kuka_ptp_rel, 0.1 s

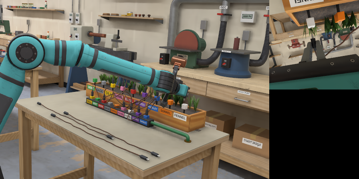R joints 35 20 86 75 33 -86, 910 -461 180, 92 -1 -38, 2 100 0, 13. Camera -398 -1068 505, 81 55 -22, 57 -82 6

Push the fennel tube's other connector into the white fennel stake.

PTP_REL {A1 -0.07, A2 0.17, A3 -0.10, A4 0.12, A5 -0.08, A6 -0.12}
GRIP(0.0)
